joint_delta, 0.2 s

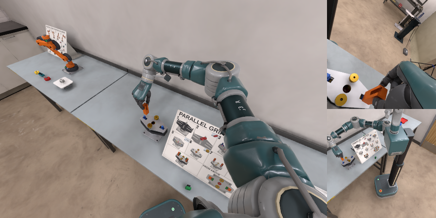R joints 87 30 -99 61 -50 82 81, 578 -96 1019, 0 0 -100, -54 84 0, 9, tips 15 29 124, 15 62 125, 7 45 63, -10 43 56, -22 42 51. Torso joints 799. Base. Camera 128 -31 1517, 60 -23 -76, -36 -93 0

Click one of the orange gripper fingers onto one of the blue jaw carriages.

R485477502479499492490491t504533486i507467484m500500500r500500500l500500500 B500500500
